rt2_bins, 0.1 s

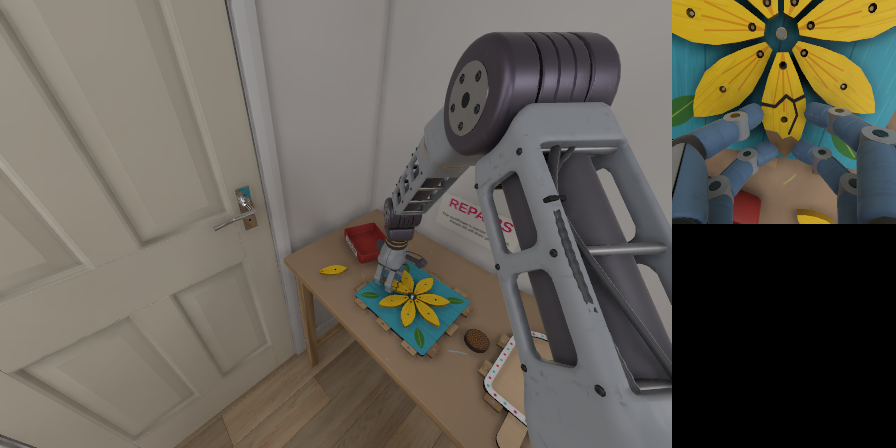R 811 187 35, 0 0 -100, -93 37 0, 33, tips 19 -24 146, 18 25 146, -18 14 146, -18 -14 146. Head 15 37. Camera 278 212 634, 77 21 -60, 26 -97 0

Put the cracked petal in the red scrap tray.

0 128 128 133 128 128 128 219 128 128 128 128 128 128 128 128 128 128 128 128 128 128
